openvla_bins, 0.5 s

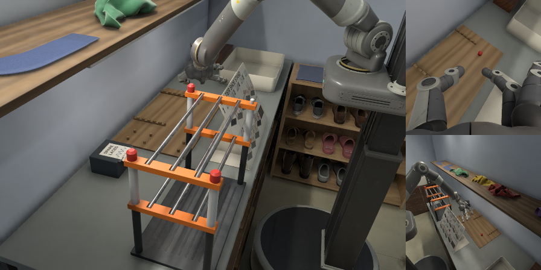R -35 -237 1476, -16 20 97, 96 -20 20, 38, tips 0 -32 175, 30 123 158, 0 29 178, -30 125 157. Base. Camera 820, 5 -84 -54

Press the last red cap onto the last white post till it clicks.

136 138 222 138 150 149 65 128 128 128 128 128 128 128 128 128 128 128 128 128 128 128
